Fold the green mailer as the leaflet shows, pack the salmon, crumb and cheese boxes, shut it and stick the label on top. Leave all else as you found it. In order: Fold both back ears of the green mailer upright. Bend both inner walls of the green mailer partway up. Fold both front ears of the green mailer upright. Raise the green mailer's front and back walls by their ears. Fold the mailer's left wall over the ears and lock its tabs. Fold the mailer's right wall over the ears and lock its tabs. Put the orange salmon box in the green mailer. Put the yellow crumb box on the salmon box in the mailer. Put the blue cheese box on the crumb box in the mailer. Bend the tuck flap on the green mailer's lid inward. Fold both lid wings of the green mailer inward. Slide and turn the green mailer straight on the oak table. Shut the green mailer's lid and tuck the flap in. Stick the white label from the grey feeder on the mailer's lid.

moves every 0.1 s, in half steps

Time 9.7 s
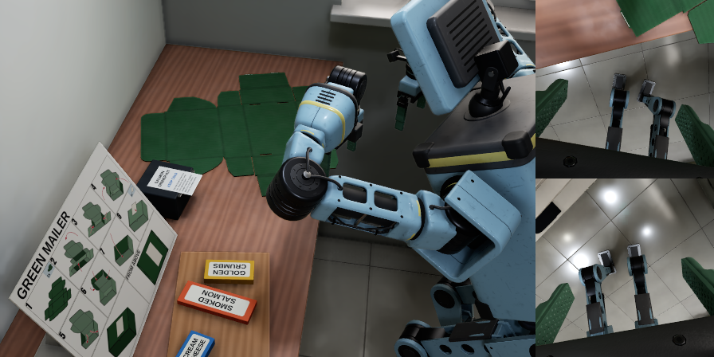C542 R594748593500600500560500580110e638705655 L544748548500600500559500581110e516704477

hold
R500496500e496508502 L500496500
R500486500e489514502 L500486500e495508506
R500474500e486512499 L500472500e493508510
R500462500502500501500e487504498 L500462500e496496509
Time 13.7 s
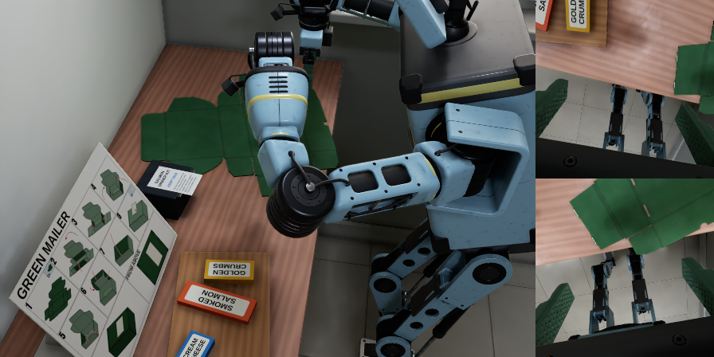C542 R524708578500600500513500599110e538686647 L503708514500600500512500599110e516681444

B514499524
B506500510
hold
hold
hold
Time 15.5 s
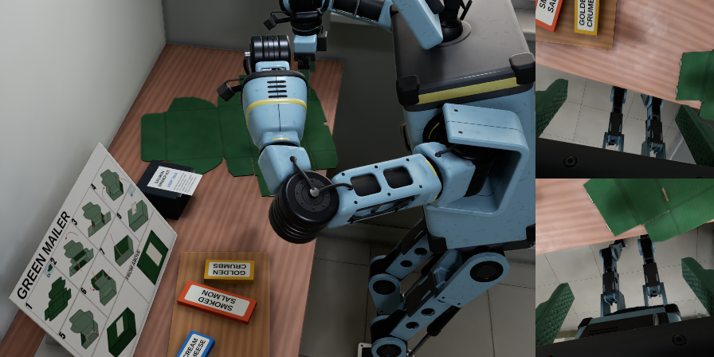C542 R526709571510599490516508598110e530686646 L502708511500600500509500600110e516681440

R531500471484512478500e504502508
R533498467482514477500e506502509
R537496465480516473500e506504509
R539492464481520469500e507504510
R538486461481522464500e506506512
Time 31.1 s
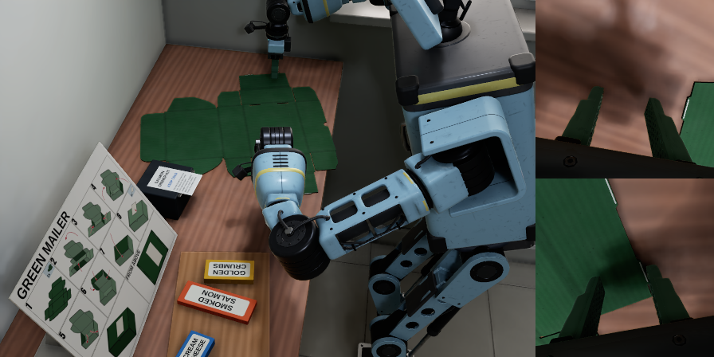C542 R507778691500600499500501600044e583699684 L509778535499600500499500600044e518724458

R429498557502474501500 L568502549500474500500
R443506545502480501500 L552508537501480498500
R462512529502486501500 L532512523501488498500
R479516515 L516518512
R494520505 L505520504500498500500
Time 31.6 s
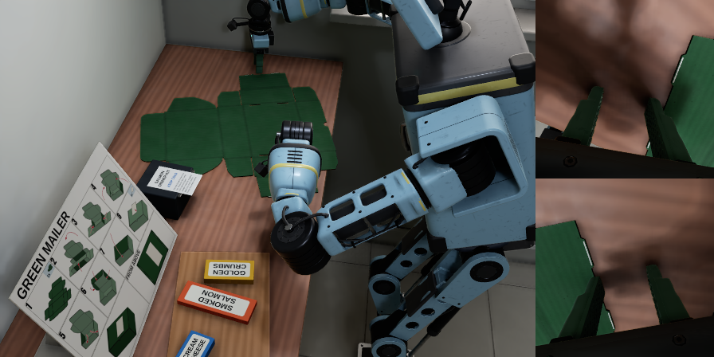C542 R497780699500600499486501599044e567704678 L519780543500600500486500599044e519729466

R500514503 L500514500
hold
hold
R489484487 L483484510
R475464472 L464464523
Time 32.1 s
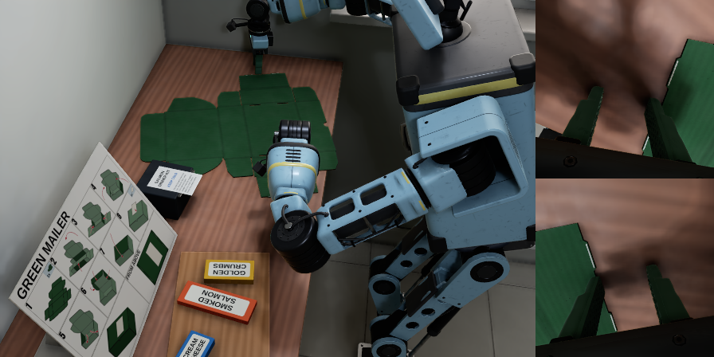C542 R496780699500600499487501599044e567704678 L518780543500600500486500599044e519729467

R451468452 L435466539
R438492436501500498500 L418488549e481470553
R429504427 L407500556e483472564
R433504432500498500500 L411502554e488476568
R450514449 L432510542
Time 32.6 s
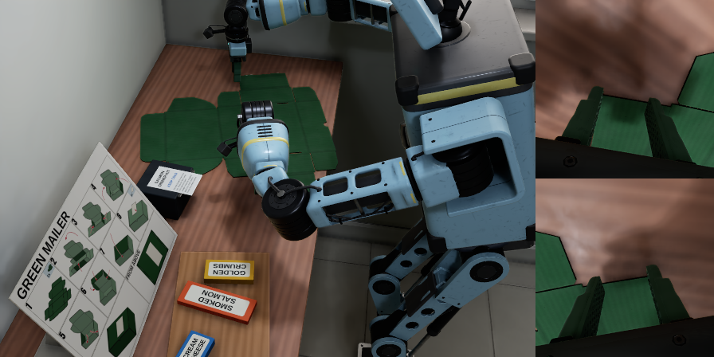C542 R478777681500600500486500599044e554705670 L494777557500600500486500599044e514722481

R471520469500500500500 L456516527
R488526486 L479526512
R495524496 L494526505
R500516500 L500516500
hold
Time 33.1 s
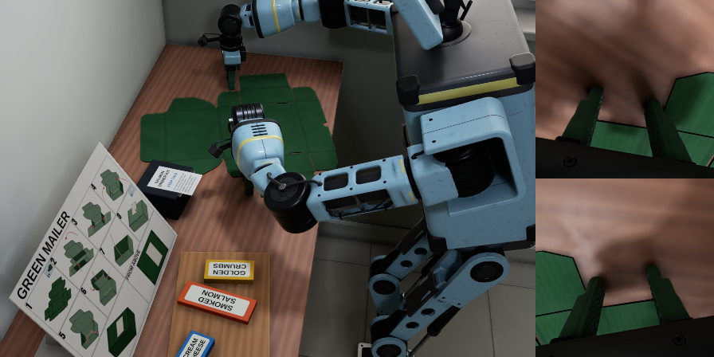C542 R476782678500600500486500599044e549707665 L490781560499600500486500599043e515723487

L500504500
hold
R501506498 L499504502
R503504490 L497502510
R504502481 L497500518
R503500482 L497500518
R504500491 L495500506
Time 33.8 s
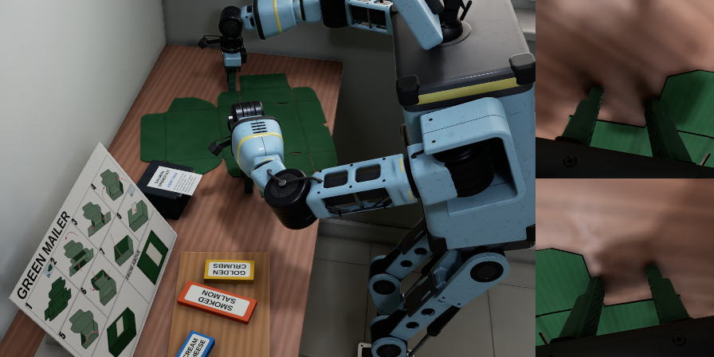C542 R476782676500600501486499599044e550707666 L490781562500600500486500599043e515723490

R517496487497508500500 L483496493500506500500
R532492476497518500500e535486530 L468492482502514501500
R549492466498526499500 L456492476502522501500
R558496458498530499500 L447494471502528501500
R564500452497530498500 L443496473503530500500
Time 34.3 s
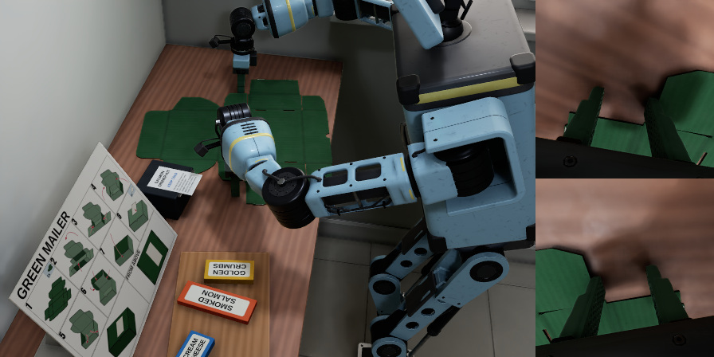C542 R486781671499600502504498600043e560705674 L481780556499600499501501600043e514720487

R561498450496530499500 L442494475503532500500
R558498451496528499500 L444496479503532500500
R551498453496524499500 L450494484502530501500
R532488466497514498500 L470484493502518501500
R511476481498506499500 L492474504
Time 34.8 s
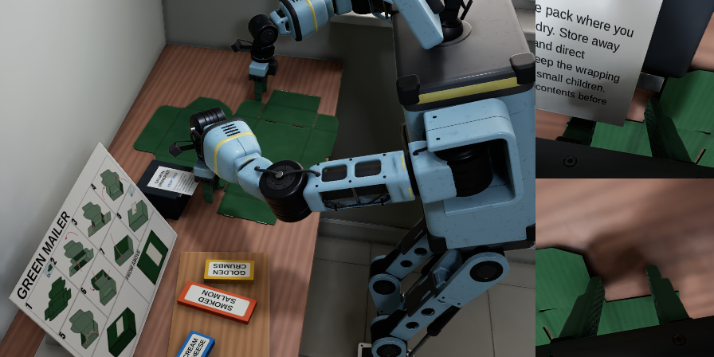C542 R499779660500600501526499597043e570703679 L468779550499600499525501597043e512716488

R498466486 L503466512
R497468488 L505468514e492480501
R500494503 L500494500
R506524519 L496524482
R505538521 L492538480
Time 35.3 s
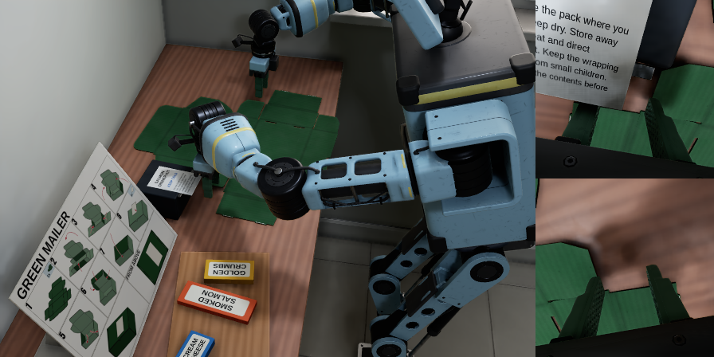C542 R499777661500600501527499596044e571703680 L468776549499600500525500597044e511714486

R502536511e498504499 L494536488
R500524503 L500524497500502500500
L501508498
hold
hold
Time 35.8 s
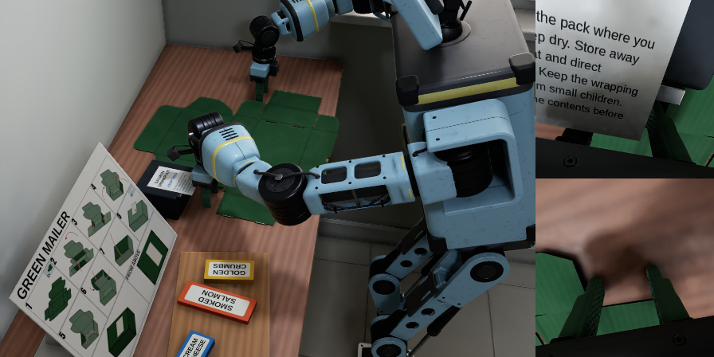C542 R500782662500600500527500596044e571703680 L467781548499600500526500596044e512716486

R499500492 L503500510
R496494482 L505494516
R495474479 L506474519
R494452481 L504452518
R491442469 L509440531
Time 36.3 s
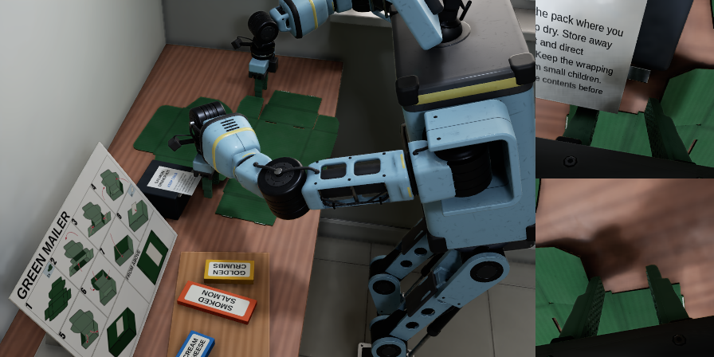C542 R499777659500600501527499596043e570702680 L468776551499600499526501597043e512714488

R490442456 L514442545
R487452443 L517452559
R484470437 L519470566
R482496433 L518496567
R481518434e460510476 L518518564
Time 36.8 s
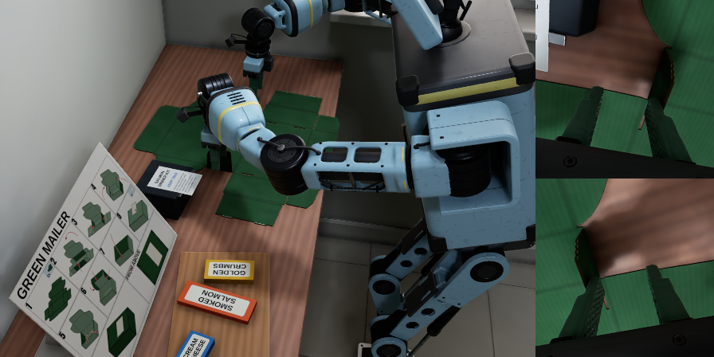C542 R495767643499600501527500596044e564701677 L472766567500600500526500597043e512709500

R482536436498500499500e460514474 L517536562
R483540441 L515542558
R488554455 L513552547
R491556469 L508556533
R495536484 L503536517
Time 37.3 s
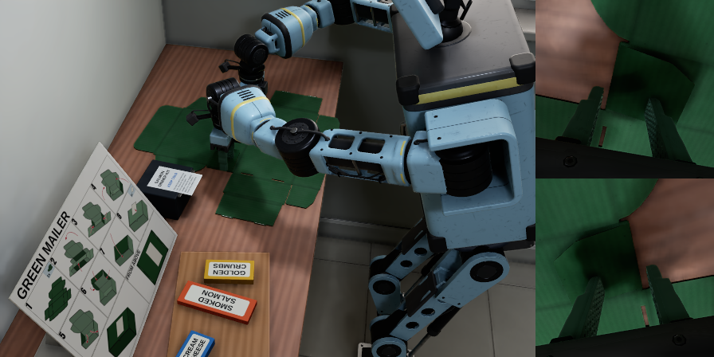C542 R491780630500600500527500596044e555707670 L476779579500600500526500597043e520712517

R498512496 L501512506
hold
hold
hold
R500498503 L500498497
R503474512 L498474486
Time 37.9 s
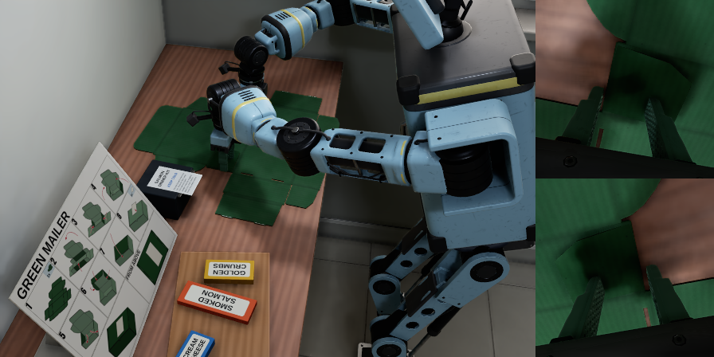C542 R491780630500600500527500596044e555708670 L476779579499600500526500597044e521712518

R507448527 L493448473e468480452
R511442543 L489444457
R515458548 L489460450
R513478547 L487476453
R512490541 L489488457
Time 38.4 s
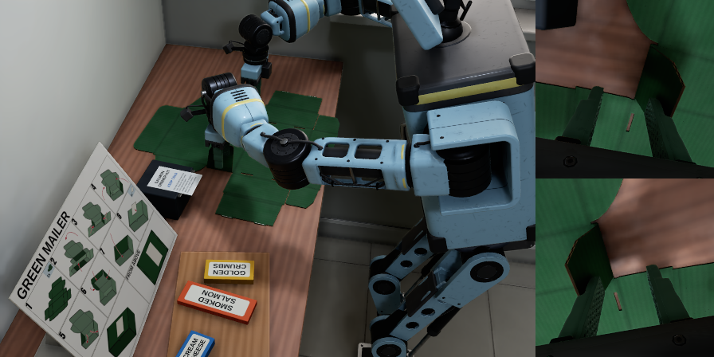C542 R494769641500600500527500596044e562702675 L473768569499600500526500597044e514709503

R526500549 L500500446
R545506557 L511506427
R562510564 L519510412
R568512569e577478531 L525512404e497516392
R572514572e579474527 L526516403e504512392
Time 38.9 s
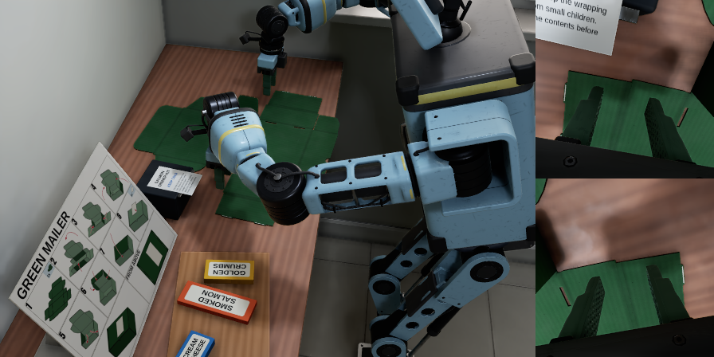C542 R507770656500600500527500596044e577699683 L476769549499600500526500597044e511713480

R572514572 L526514403e511510397
R573516570 L526516403e515512400
R570518568502500501500 L526516406e522510405
R564530551 L530530421
R554540534 L531540443
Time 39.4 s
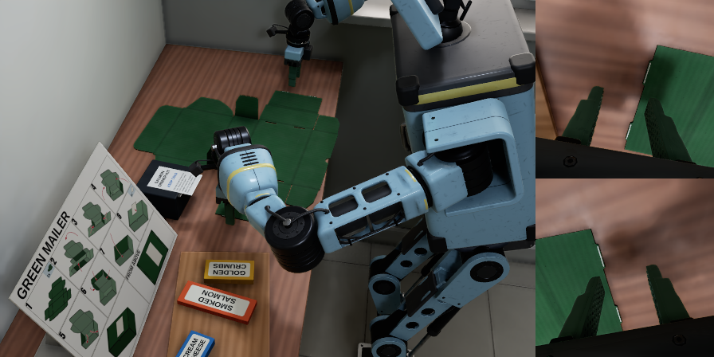C542 R526775674499600500527500596044e597693687 L484774524499600500526500597044e516717454

R533544516 L519544470
R511536505 L507536490
R500520500 L500520500
hold
hold
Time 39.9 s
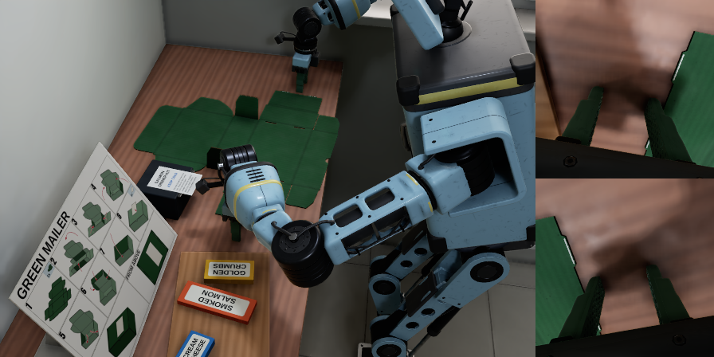C542 R530782676500600501527499596044e599693687 L487781520499600500526500596043e519720451

R497506493 L499502504
R495504486 L500502510
R495502479 L501500513
R495502476 L501500513
R496502485 L501500508
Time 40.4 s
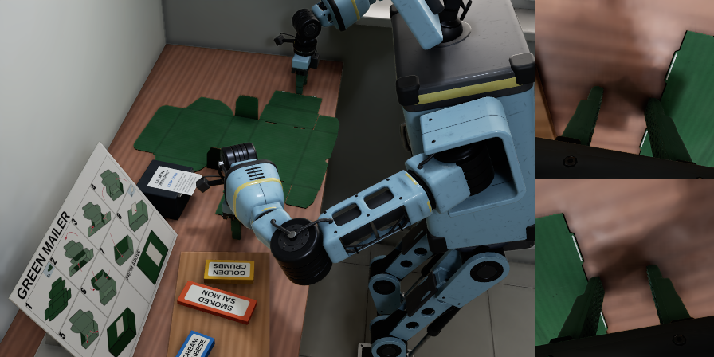C542 R530782674500600501527499596045e598694687 L487781522500600500526500596044e518720452

R497500490 L500498503
R497490493 L500488503
R499476492 L501474506
R497464490 L503464510
R495460484 L505460514
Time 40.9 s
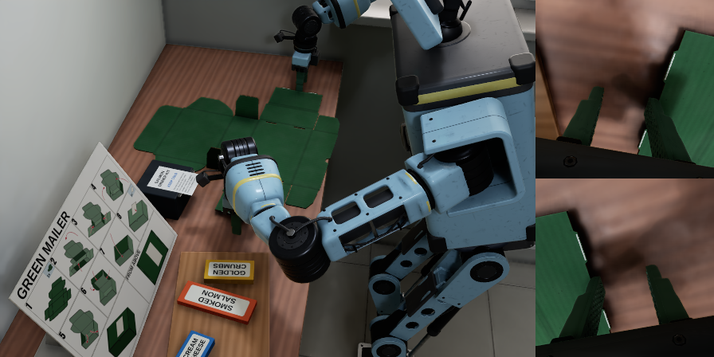C542 R530778673500600501527499596043e599693687 L487778522499600499526501597043e517718452

R494458478 L506458522
R493464475 L505462524
R497496498 L500498503
R504534522 L494536478e510508480
R505554524 L494556474e512514479
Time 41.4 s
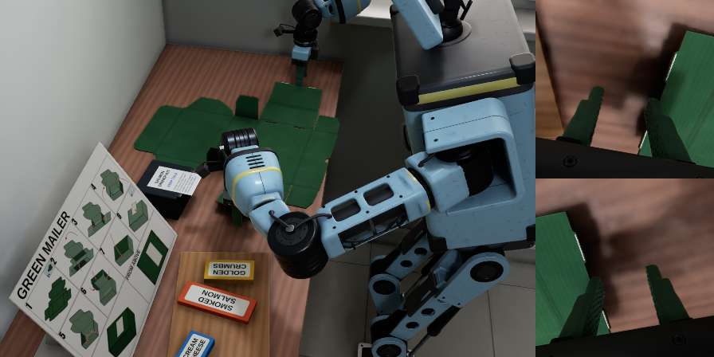C542 R529773671500600501527499596044e600692687 L487772524499600499526501597043e517717452

R502552514 L495552484
R500532500 L500532500
R497506488 L503506512
R496474482 L504474518
R494450481 L506450519
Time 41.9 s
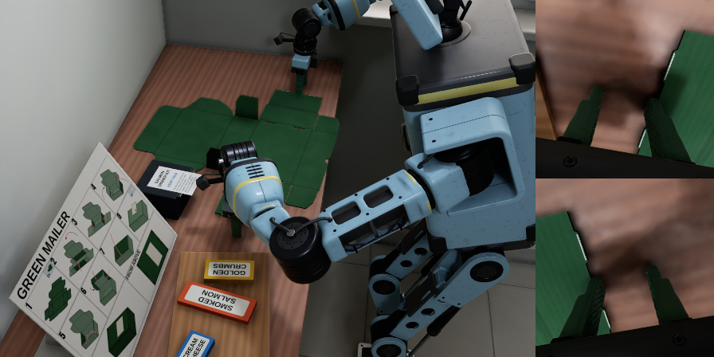C542 R530781673500600501527500596043e599693687 L487780522500600499526501597043e517719452

R490438466 L513438534
R488442452 L516440549
R484456434 L519456566
R482478423 L522476575
R480510422497498498500 L523508578
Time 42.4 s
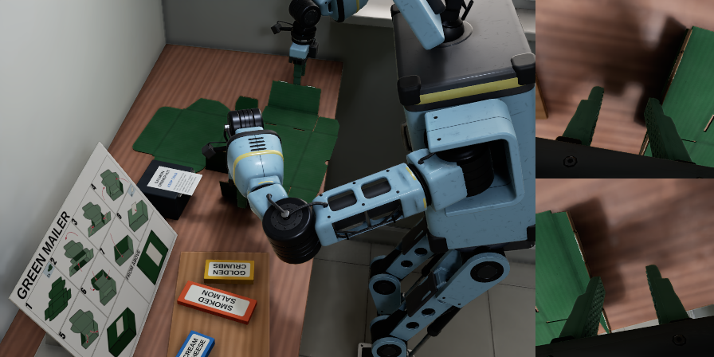C542 R527766662499600501527499596043e596693687 L490765532499600500526501597043e513715461

R481522437 L516520563
R494516478 L505514516
R505506524 L492502470e501492471
R515494561 L481494434
R525498572 L485500425
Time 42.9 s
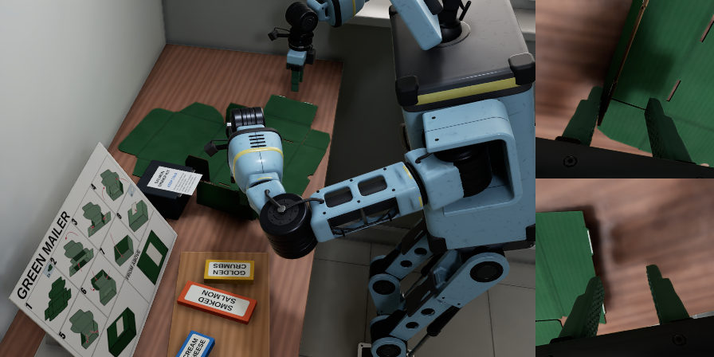C542 R525768658500600500527500596044e595694687 L491768537499600500526500597044e513715461

R545510560 L510510428
R567520534 L542518439
R585522502 L572522456
R591520477e568474498 L590522471
R582524458 L592524492
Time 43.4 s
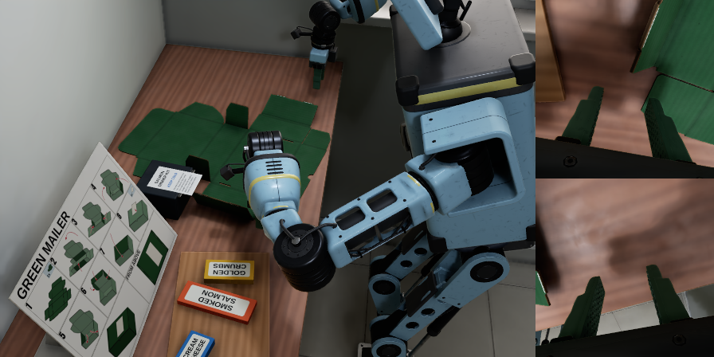C542 R545772665500600500527500596044e612687687 L503772521499600500526500597044e520719445

R563526444 L582526517
R526528430 L555528550
R488528425 L528526570e484524567
R480530446 L511530557e487518555
R490530476 L503528527
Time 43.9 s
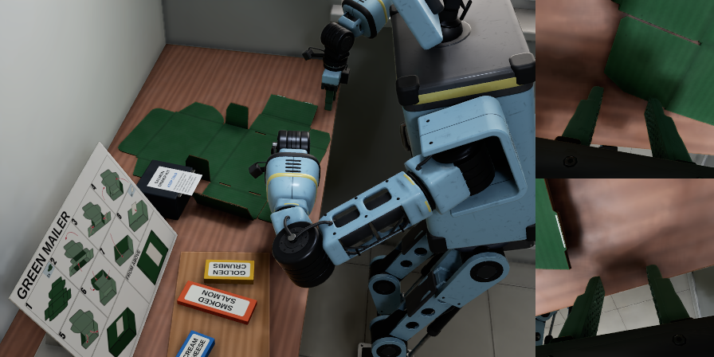C542 R550780649500600500527500596044e607690687 L516779532500600500526500597044e519725455

R497518490 L504518508
L502508501
hold
R501504498
R501502496 L497506498
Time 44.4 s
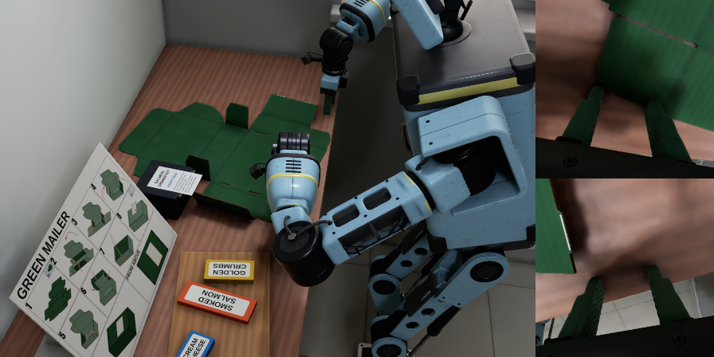C542 R549781648500600501527499596045e605691687 L516780533499600501526499597043e520726456

R496490482497504500500 L482494487497504500500
R490478463497508500500 L463480473497508500500
R481480442500512500500 L440482457500510500500
R479494426500514500500 L430496447500512500500
R482506433498512499500 L432506451500512500500
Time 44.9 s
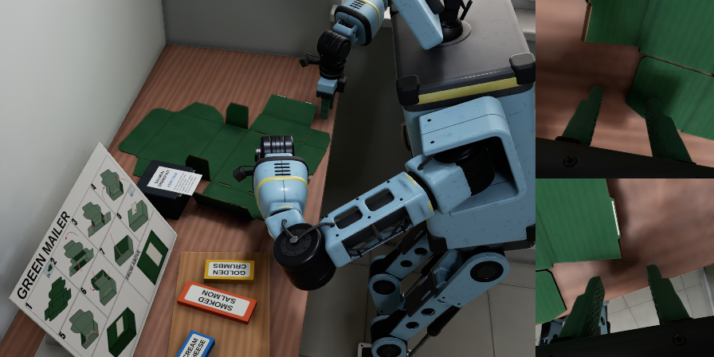C542 R546778636500600501534500594044e597695687 L505778525500600500533500594044e520722449

R486510455498508499500 L447508464500510500500
R494516478500504500500 L472516480
R497520493 L492520494
R500514500 L500516500
hold
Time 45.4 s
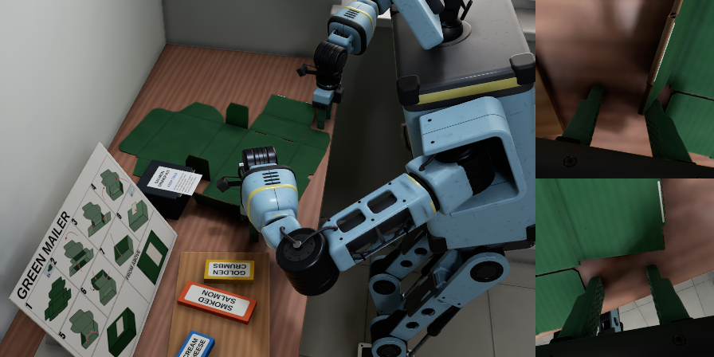C542 R544781630500600501538499593044e590700686 L498781520500600500537500593044e521721447

hold
R495504489 L505504511500502500500
R492502480 L506502519
R492502480 L506502519
R495500494 L503500510
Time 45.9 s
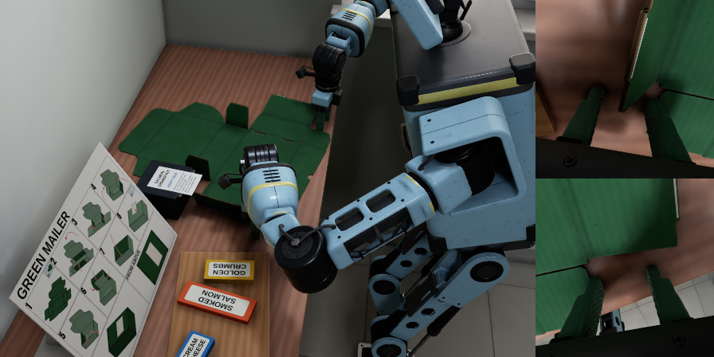C542 R543781628500600501538498593043e587701685 L499781522500600500538500592043e520721448

R500498510 L514496515500496500500e494496508
R503494527497496500500 L529494528502494501500
R505492541497490500500 L541492539502492501500
R508494550499488502500 L549494545501490498500
R507496555499488502500 L552496547501490498500
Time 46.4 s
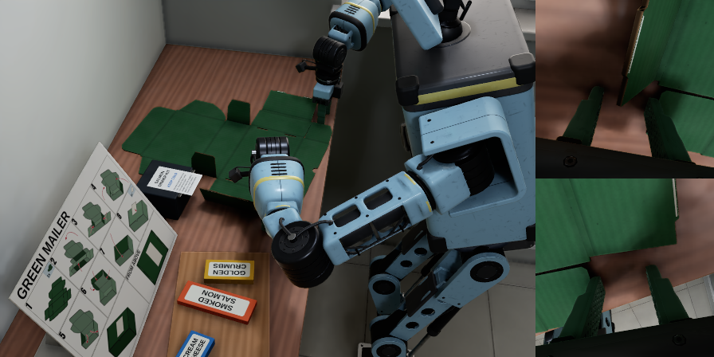C542 R544780635501600501534499594043e595697687 L504780527499600499533501594043e519723453

R506496549499490502500 L548496547503490500500
R503486527499494502500 L531486532
R499474504 L514476518
R497466490 L507466515
R497468488 L505468514
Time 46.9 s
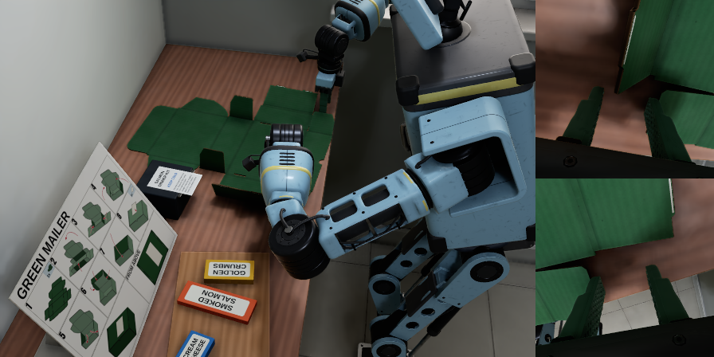C542 R545776643500600501529499596043e601693687 L512776535499600499528501596043e517724459

R502494501497498500500 L501494498
R504524518 L497524483
R504540518 L496538482
R501538508 L496536492
R499522494 L501522506
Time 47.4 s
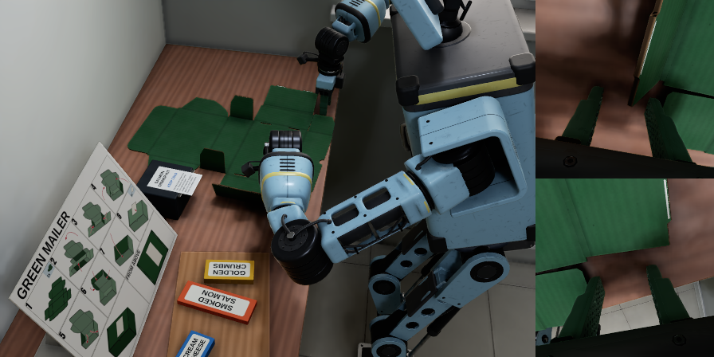C542 R546781645500600500528500596044e602693687 L512780533500600500528500596044e519726456

R497502488 L504502515
R494476481 L504476518e490486517
R494454481 L506454519e484476518
R493442468 L511440533
R490442456 L516442543
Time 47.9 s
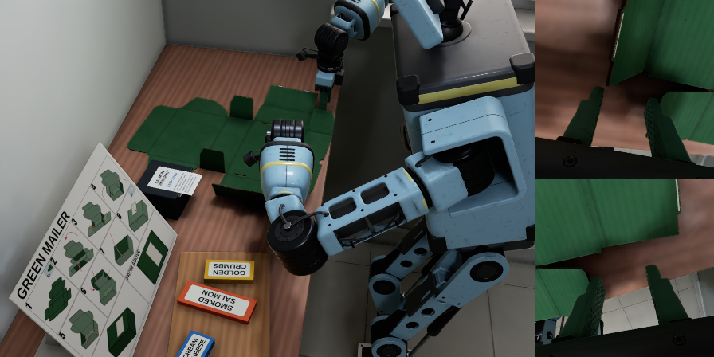C542 R545773641500600501528499596043e600693687 L513773537499600500528501596042e516722461

R485452442 L519452556
R482468436 L520468564
R481494434e431524490 L520496568
R481518434e425528485 L519518566
R481534437 L519536563
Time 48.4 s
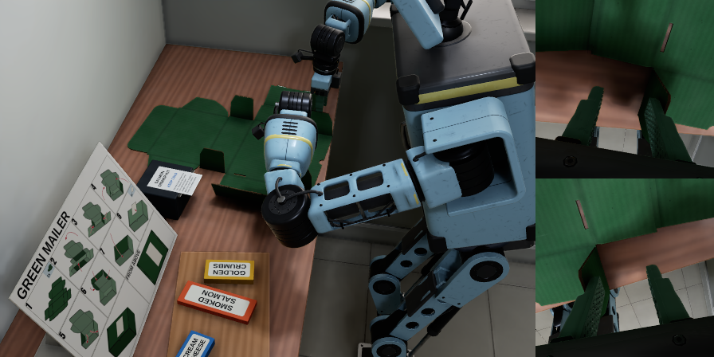C542 R540768624500600500528500596044e585698685 L518767554500600500528500596043e514722477

R484542444 L516542556
R486552455 L513550547
R491556469 L509554531
R496536482 L505538516
hold
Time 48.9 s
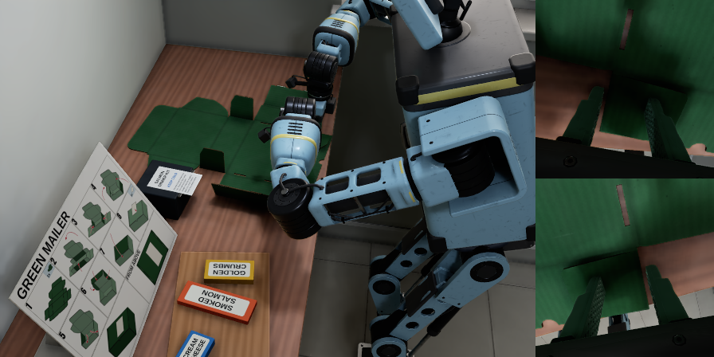C542 R537779614500600501528499596043e573707680 L521779564500600500528500596043e517727487

R500504497 L500506503500500500500
R500504497498500499500 L500506503
hold
R500500500 L500500500
R505474514 L495474486e489484487
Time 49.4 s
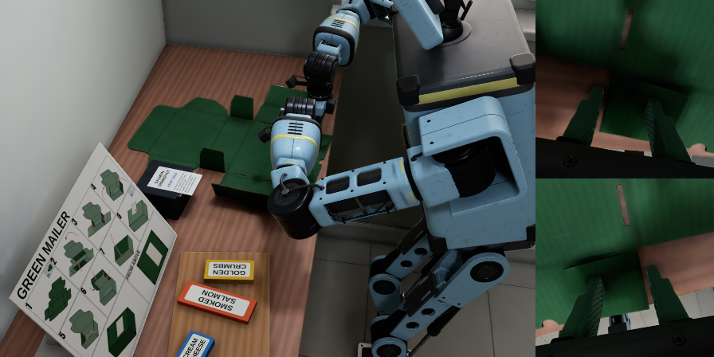C542 R537779614500600500529500596043e573707680 L521779564499600500528500596043e517727487

R509446529 L491446471e483470473
R511442543 L487442456
R516460549 L487462449
R515480551 L486476451
R514490552 L485476459
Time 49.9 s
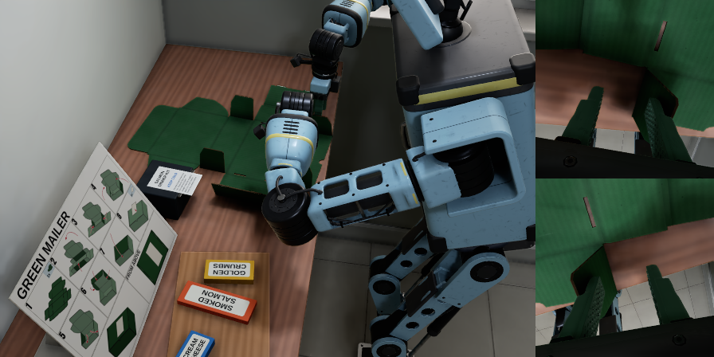C542 R540768625500600500529500596044e586698685 L518768553499600500528500596044e514722477

R520498568 L483454485e488470489
R526504588 L482434519e476438520
R529508603 L476450561e479440559
R526508608502500501500 L469484591
R507508603 L465522596
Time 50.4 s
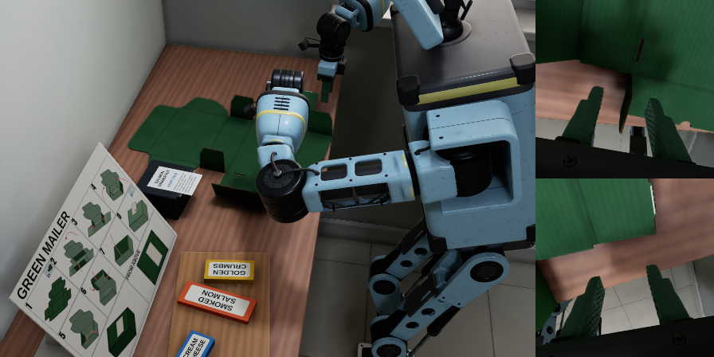C542 R547769648500600500528500596044e608688687 L512757562500600500528500596044e511711485

R480508599 L461546585
R447510583 L461574561
R424512568 L466592537
R417512556 L474584518
R426508548 L485564511
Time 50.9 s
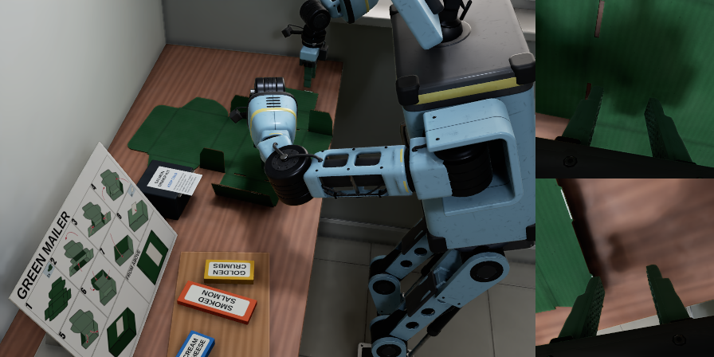C542 R533772670501600500528500596044e603690687 L503775576500600499528501596044e515717501

R456504527500500503500 L494546505
L499532502
L501516498
L501516498
hold
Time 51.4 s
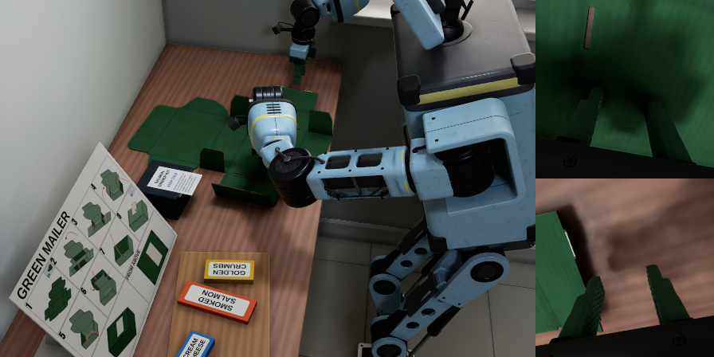C542 R528773673499600500528500596044e599692687 L502780577499600500528500596043e517719502

hold
R497516498
R495528494
R492524487
R492512484
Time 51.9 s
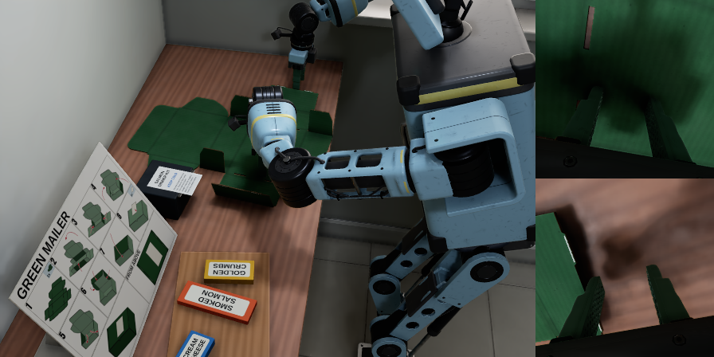C542 R527777672499600500528500596044e597694687 L502780577499600500528500596043e517720502

R495504489
R497498493
R497482490
R494468481498500499500
R492462467
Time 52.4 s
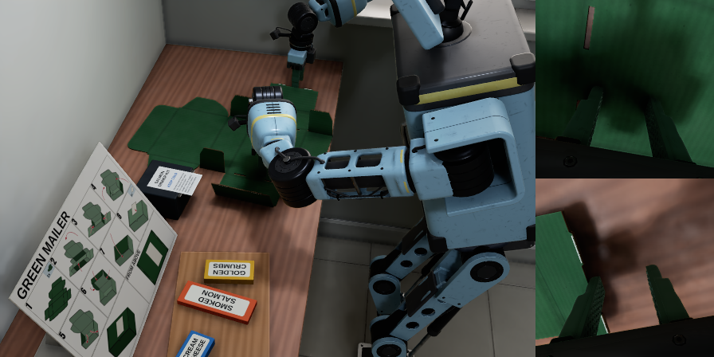C542 R526774669500600500529500596044e597694687 L502780577499600500528500596043e517720502

R487464456
R484472444
R480484432e464504496
R479502430
R482510443
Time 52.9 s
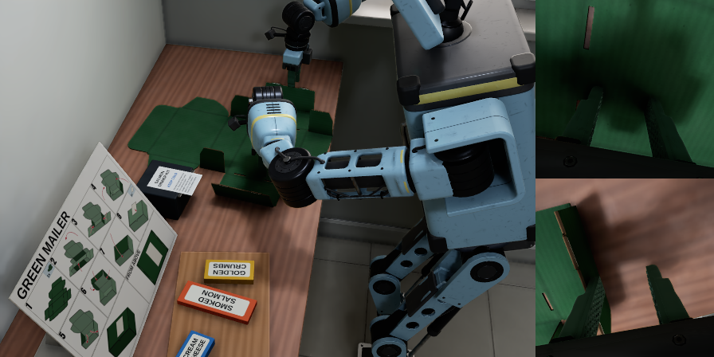C542 R522768655499600500529500596044e590694686 L502780577499600500528500596043e517720502

R495508484
R507498525
R514492549
R512488548 L502510497
R498466513498500496500 L502478494502500501500
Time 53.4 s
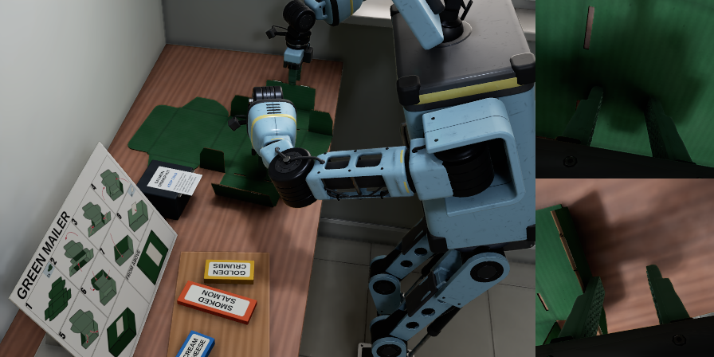C542 R524767659500600500529500596044e593693687 L502780577499600500528500596043e517720502

R483444475499500492500 L505442489503500507500
R465444445497498488500 L510414480506500522500
R455462433496500482500 L518412471510500534500
R447482427494500481500 L523428468511500543500
R439496424494500481500e390514460 L529444467512498545500
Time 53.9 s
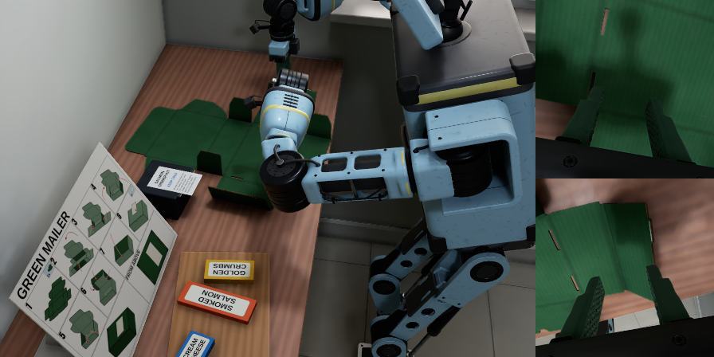C542 R514756646512599496529500596044e576696683 L505761572476597507528500596044e512713491

R434504428494500478500 L536468464513500547500
R430504437494500478500 L540490462512500545500
R423504459494498478500 L539500464511500543500e502504484
R423506487494498478500 L536506467512500538500e502506494
R430512501494500478500 L529512477511500535500e505510504
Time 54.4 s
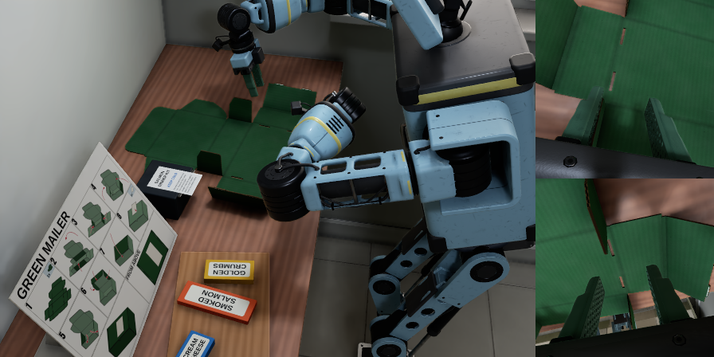C542 R496756633530595491528500596044e548699666 L514757563442580517528500596044e511713485

R441518509494500481500 L518520486509500531500
R448516514495500486500 L509522491508500530500
R459530515497500488500 L506532495508500530500
R477544511499500492500 L503540500510500534500
R490556507 L500546500510500537500
